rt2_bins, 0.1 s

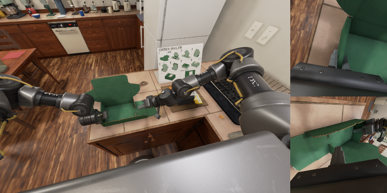R 452 -51 108, 28 69 -67, -28 73 63, 0. L 486 206 26, 49 1 -87, 2 -100 0, 9. Head -12 52. Camera 123 -16 644, 60 -13 -79, -21 -98 0

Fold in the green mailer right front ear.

0 111 122 120 118 132 124 254 128 128 128 128 128 128 255 128 128
